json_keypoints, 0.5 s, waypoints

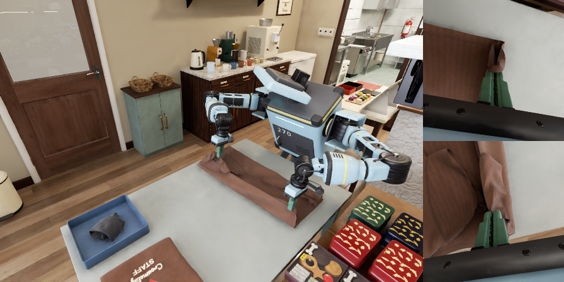R 506 -194 919, 13 0 -99, 99 3 13, 3. L 506 266 884, 11 0 -99, 99 -1 11, 3. Base. Camera 1243 579 1649, -57 -64 -51, -75 66 0
{"right": {"points": [489.9, -194.1, 1038.4, 494.7, -193.9, 917.9, 517.0, -193.2, 920.9]}, "left": {"points": [493.1, 265.9, 1003.6, 517.5, 266.3, 885.5, 495.0, 266.5, 883.1]}, "base": [0.0, 0.0, 0.000]}

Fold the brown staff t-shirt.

{"right": {"points": [406.3, -194.3, 1022.8, 412.5, -193.6, 902.5, 434.0, -193.5, 905.6]}, "left": {"points": [440.5, 267.8, 991.0, 473.3, 267.7, 875.1, 451.7, 267.9, 871.0]}}
